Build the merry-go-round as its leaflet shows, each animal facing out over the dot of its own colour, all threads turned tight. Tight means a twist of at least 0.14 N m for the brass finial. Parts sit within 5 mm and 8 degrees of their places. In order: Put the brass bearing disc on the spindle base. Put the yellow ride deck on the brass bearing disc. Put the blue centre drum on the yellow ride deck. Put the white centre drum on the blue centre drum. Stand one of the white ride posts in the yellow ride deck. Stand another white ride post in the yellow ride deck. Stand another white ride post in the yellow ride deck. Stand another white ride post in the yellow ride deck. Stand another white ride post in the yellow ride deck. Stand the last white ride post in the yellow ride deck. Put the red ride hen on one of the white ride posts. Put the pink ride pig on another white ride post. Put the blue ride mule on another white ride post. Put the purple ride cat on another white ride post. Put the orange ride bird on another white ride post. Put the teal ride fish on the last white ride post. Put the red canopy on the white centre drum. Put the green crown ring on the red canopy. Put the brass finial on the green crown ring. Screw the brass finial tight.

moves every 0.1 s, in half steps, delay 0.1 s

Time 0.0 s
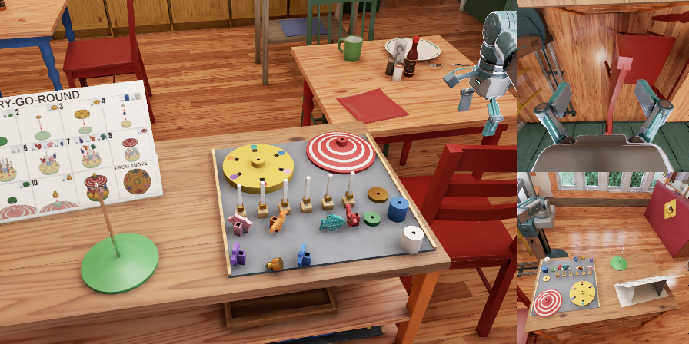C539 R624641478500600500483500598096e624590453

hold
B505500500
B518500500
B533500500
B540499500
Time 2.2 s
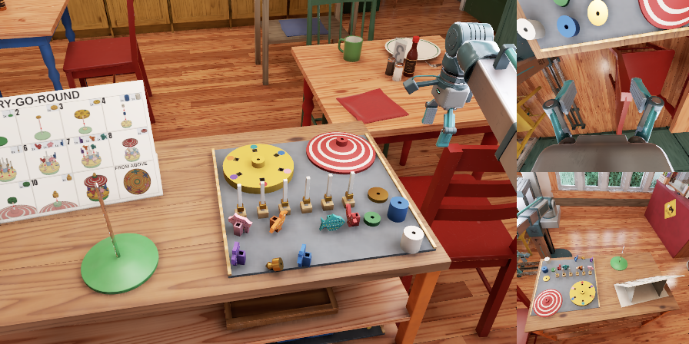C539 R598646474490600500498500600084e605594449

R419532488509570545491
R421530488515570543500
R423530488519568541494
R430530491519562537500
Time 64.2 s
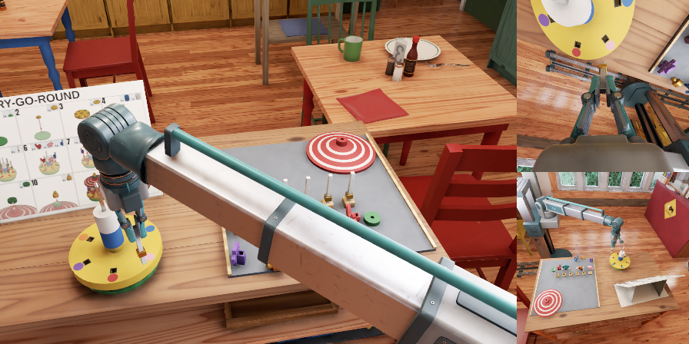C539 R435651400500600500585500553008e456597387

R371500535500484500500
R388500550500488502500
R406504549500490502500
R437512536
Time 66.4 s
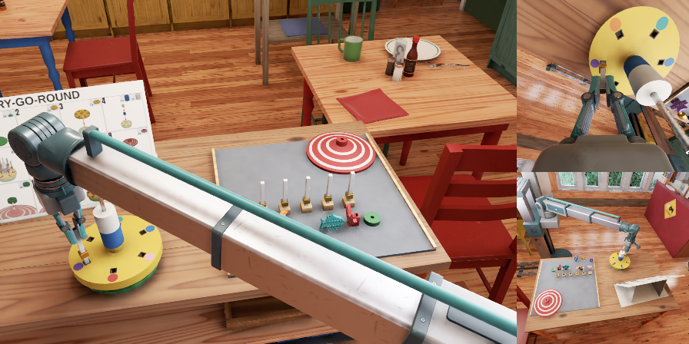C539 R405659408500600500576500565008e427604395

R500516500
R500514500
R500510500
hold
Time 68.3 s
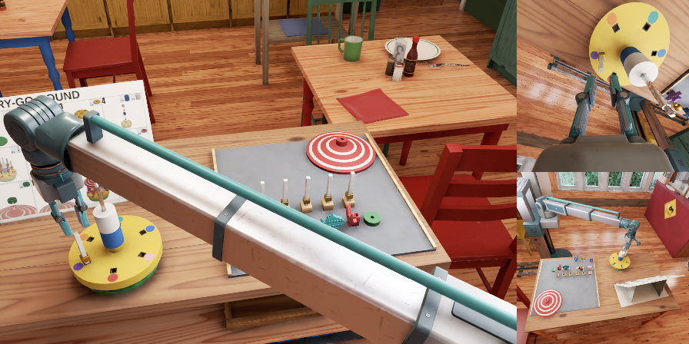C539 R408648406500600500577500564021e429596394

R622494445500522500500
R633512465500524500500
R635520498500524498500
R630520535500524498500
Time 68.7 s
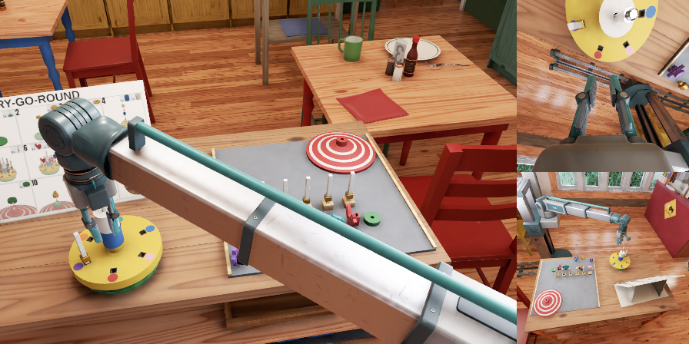C539 R428647398499600500584500554021e447593386

R622520565500522498500
R612518586500520500500
R607518596500518500500
R605516598500516500500
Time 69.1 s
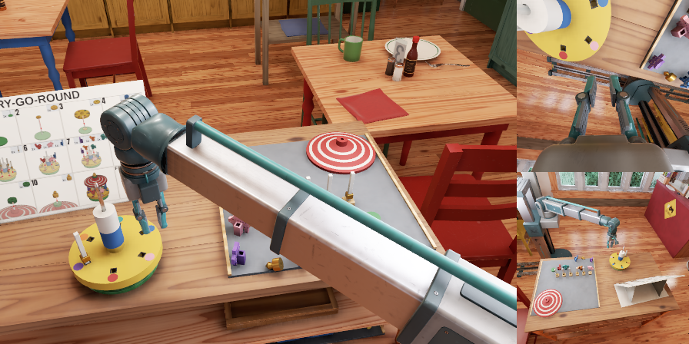C539 R448650408500600500590500543021e466596392

R607516598500516500500
R607516598500518500500
R607516598500518500500
R607516598500518498500
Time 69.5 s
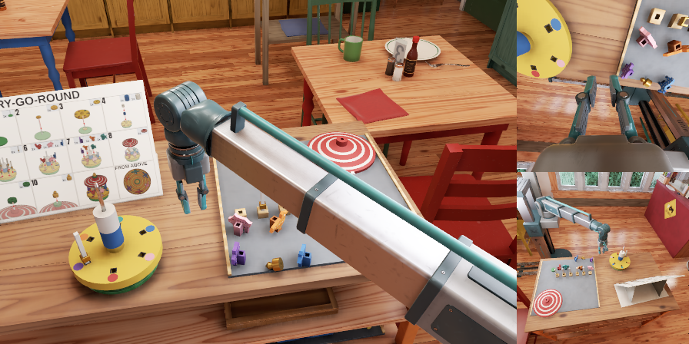C539 R465652424499600500594501534021e482599405

R605516598500518498500
R605516598500518498500
R605516598500518500500
R600514591500516500500
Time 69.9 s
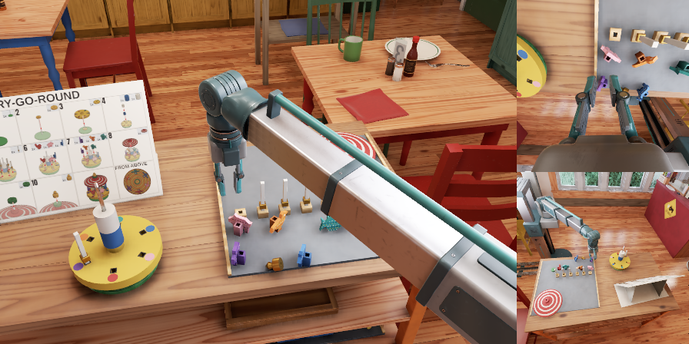C539 R483655440500600500597500524021e497601419

R586514580502514500500
R566518561502512498500
R543524541
R522524522
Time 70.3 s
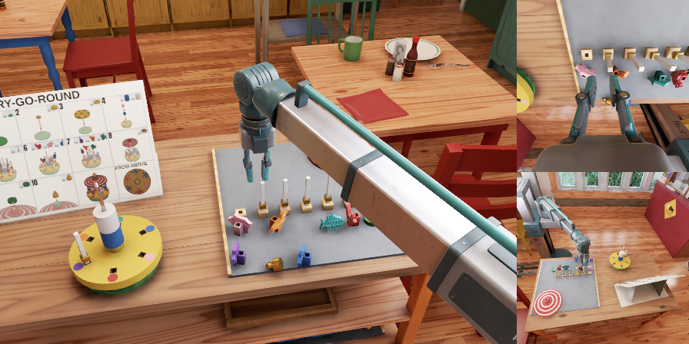C539 R496658452500600500599500516021e510603431

R509516509500502500500
hold
R500502500
hold
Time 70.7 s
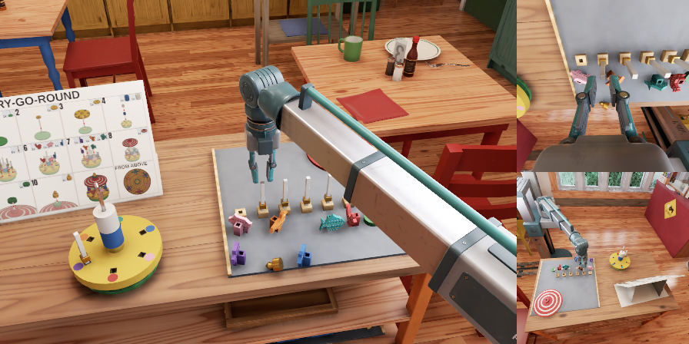C539 R498660454500600500599500515021e513606434

hold
R500512500
R500524498500498500500
R500538498
R498544498
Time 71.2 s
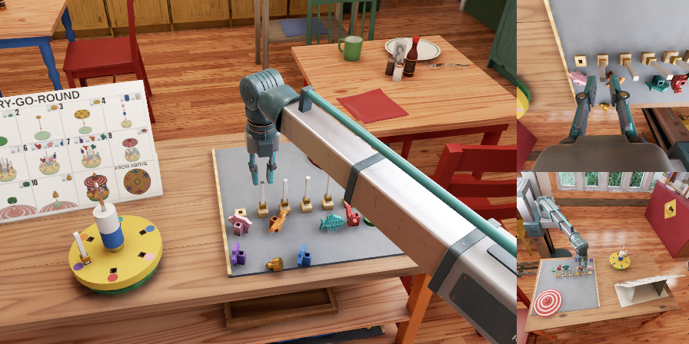C539 R498662454500600500599500515021e513607434

R498540500
R500530500
R500516500
hold
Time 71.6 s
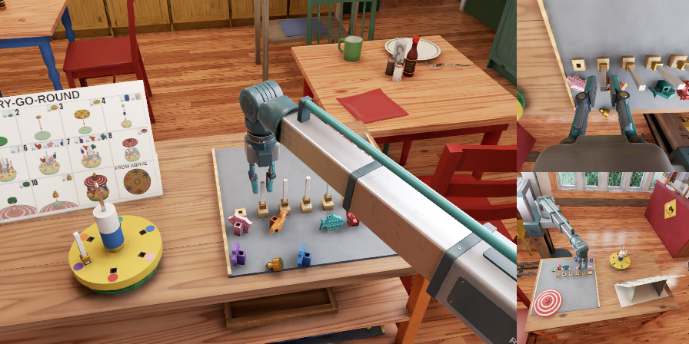C539 R498669454500600500599500516021e512613433

hold
R500502500500500500479
hold
hold
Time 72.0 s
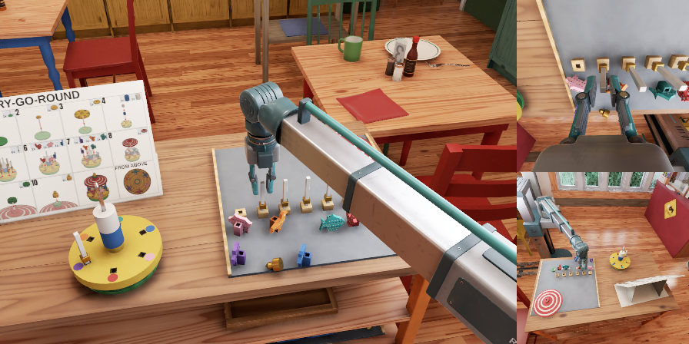C539 R498669454500600500599500516019e513614433

hold
hold
hold
hold
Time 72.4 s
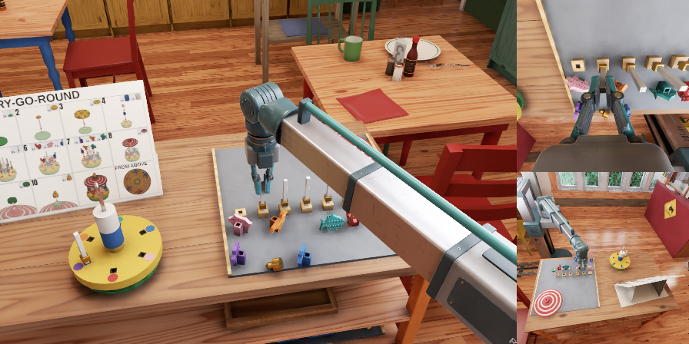C539 R498669454500600500599500516008e513614433

hold
R500478500
R498454500
R488420499500502500500
R470402496500504500500
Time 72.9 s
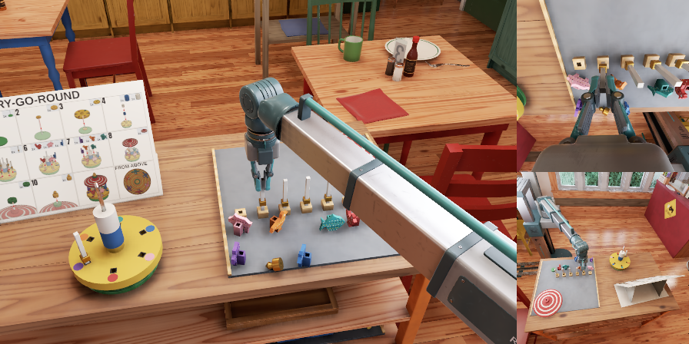C539 R498665454500600500599500516008e513611433

R432412493500510500500
R397436489500516500500
R371466487500520500500
R357484486500520500500
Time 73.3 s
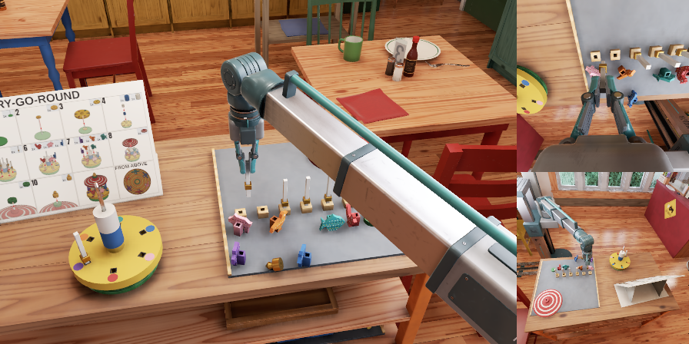C539 R487652453500600500600500510008e505599433

R353496485500520500500
R351500485500522500500
R351502485500522502500
R351500485500522502500
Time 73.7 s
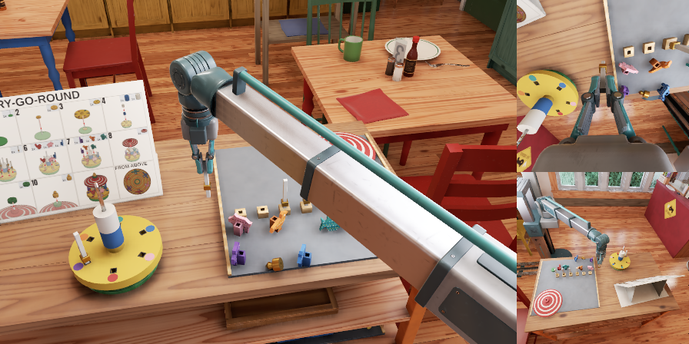C539 R463651451501600500600499498008e483597433

R353500485500522502500
R353500485500522500500
R353500483500520500500
R353500483500520500500
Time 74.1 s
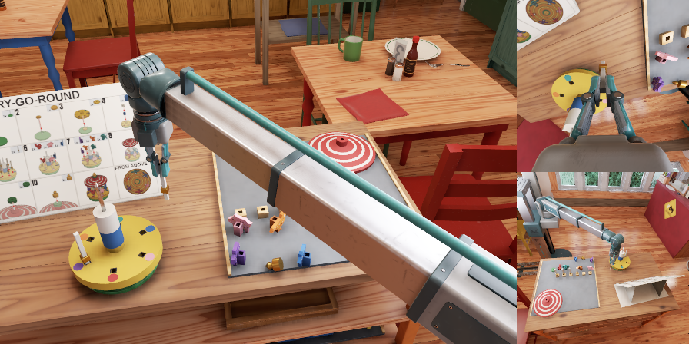C539 R439651449501600500599500485008e460597432

R353500475500520502500
R360502462500522502500
R381502433500520502500
R404502407500518500500
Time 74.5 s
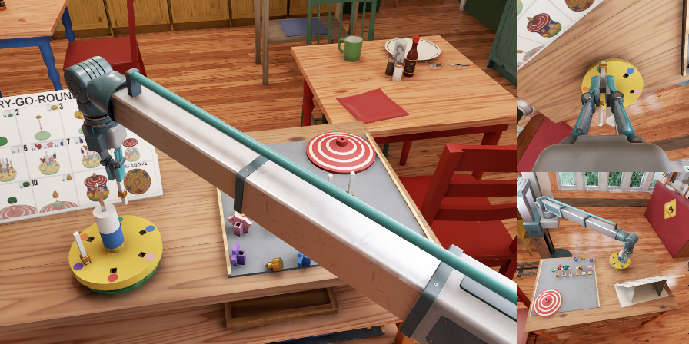C539 R415651444500600500597500474008e437597430

R435500395500514500500
R457502403500510500500
R475512428
R487520455500504502500
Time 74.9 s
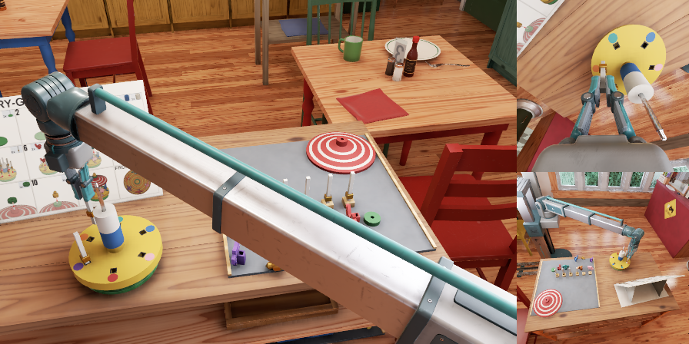C539 R404651429500600500594500466008e425597416

R494520477
hold
hold
hold
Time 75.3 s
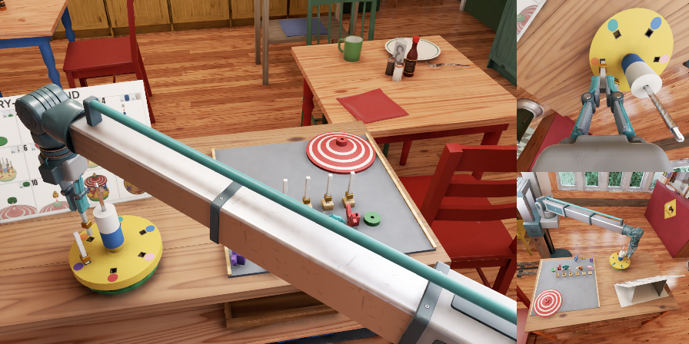C539 R403654424500600500594500465008e424600411

hold
R498504500
R498508498500498500500
R496514496
R496514496500496500500
R498514498
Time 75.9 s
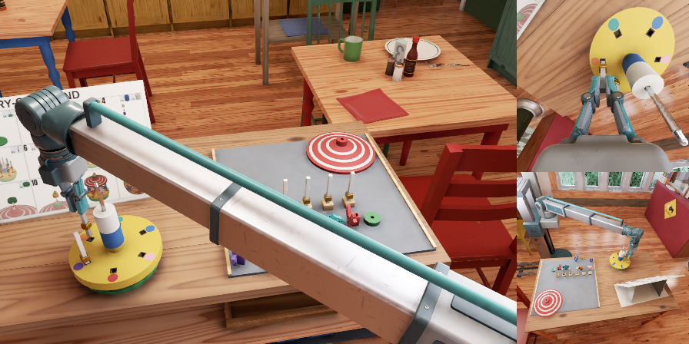C539 R402655424500600500594500466008e424601411

R498514498
R500516500
R500516500
R500516500
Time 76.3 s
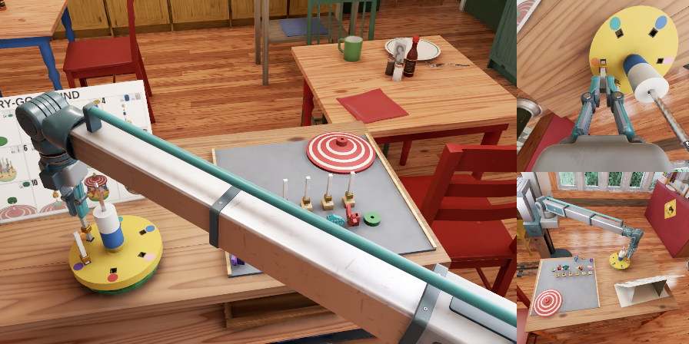C539 R402657424500600500594500467008e423603410

R500516500
R500516500
R500516500
R500514500
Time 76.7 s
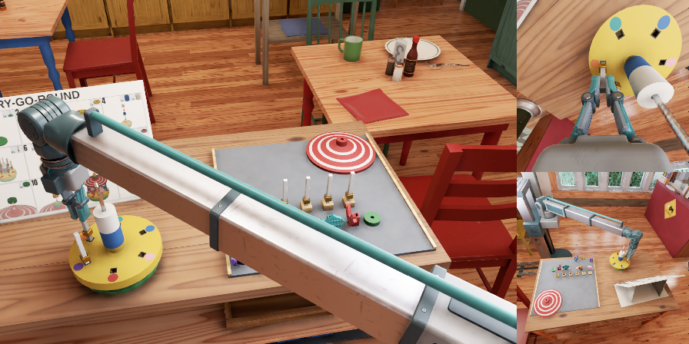C539 R402660424500600500594500467008e423605410

R500510500
hold
hold
hold
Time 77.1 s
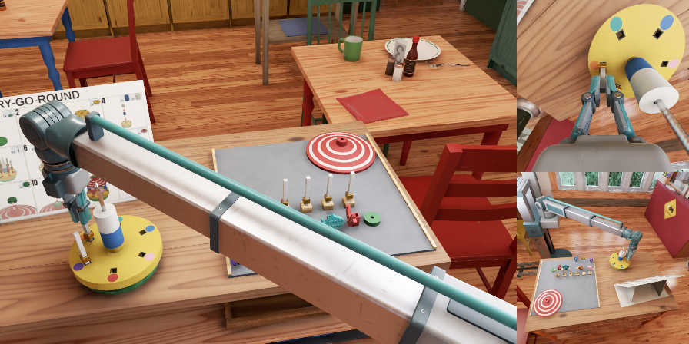C539 R402662424500600500594500467008e423607410

R500500500500500500513
hold
hold
hold
hold
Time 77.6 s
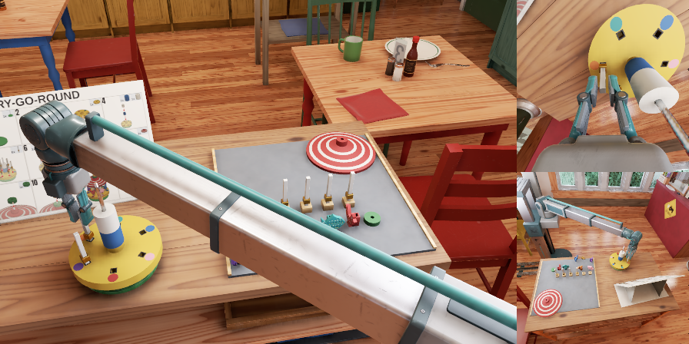C539 R402662424500600500594500467021e424607410

hold
R500490500
R500472500
R502450506
R505432516500496498500
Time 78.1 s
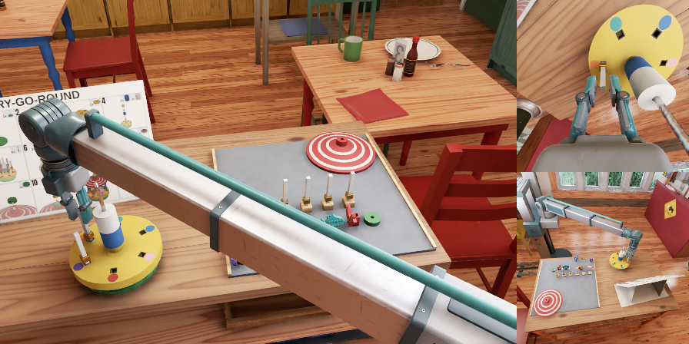C539 R402659424500600500594500467021e424605410

R513438539500492498500
R521460568500486500500
R538486591500482500500
R557504604500478500500
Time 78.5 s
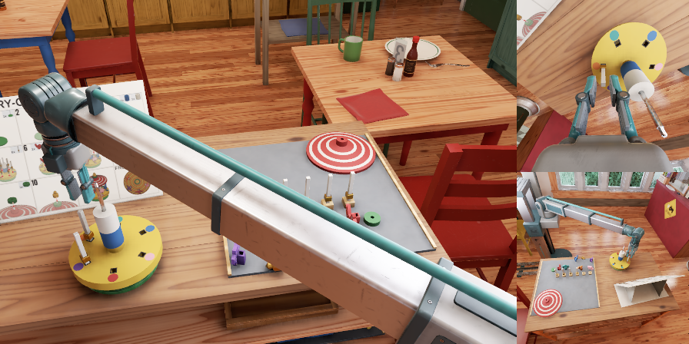C539 R404650431500600500596500472021e424597415

R579512596500478500500
R605512576500480500500
R625510549500482500500
R634508530500484500500
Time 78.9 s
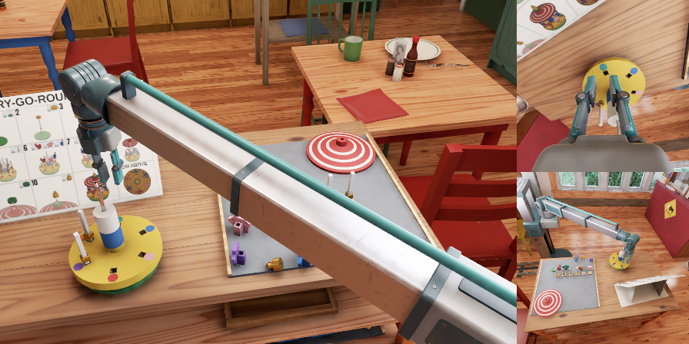C539 R418652445500600500599500483021e435598429

R639508520500486500500
R639508518500486500500
R639508516500486498500
R641508516500486498500
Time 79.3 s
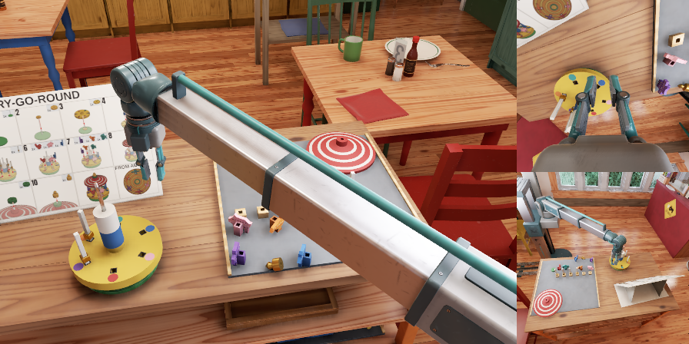C539 R440653449499600500600501492021e456599432

R641508514500488498500
R641508516500488500500
R639508516500488500500
R639508516500486500500
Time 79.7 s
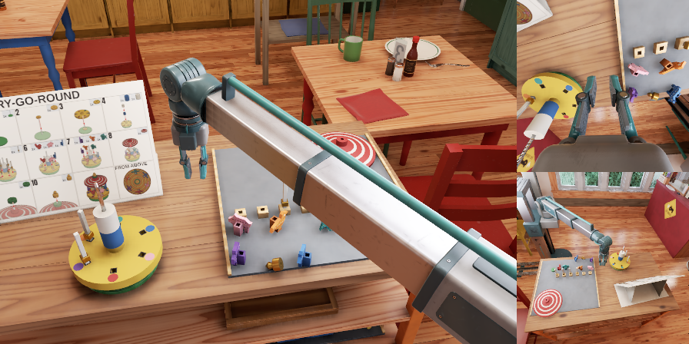C539 R463655451500600500600500499021e478600433

R639508514500486498500
R641508514500486498500
R639508514500486498500
R637508516500488500500
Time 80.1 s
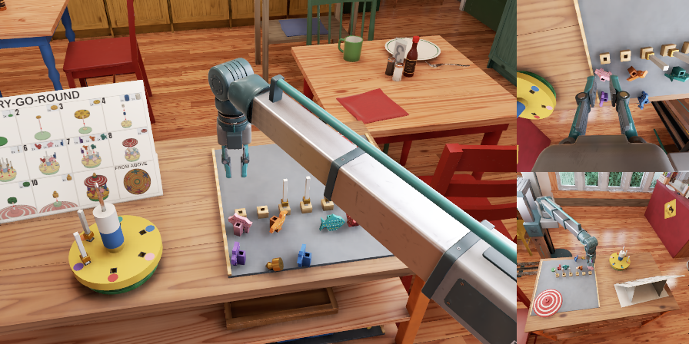C539 R486656454500600500600500507021e499602434

R627508515500488500500
R611508512500490500500
R584512508500492498500
R554520506500494498500
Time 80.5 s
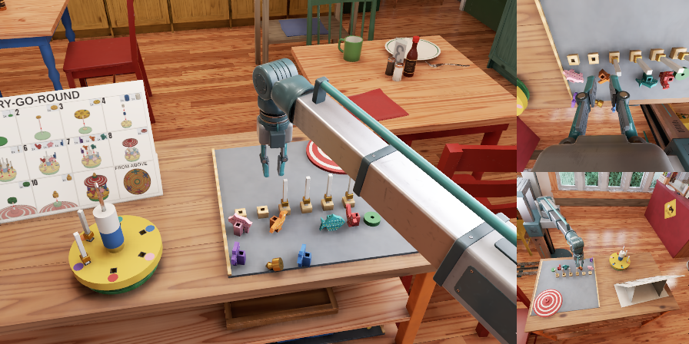C539 R507657456499600500599501514021e519603435

R530522504
hold
hold
R500502500
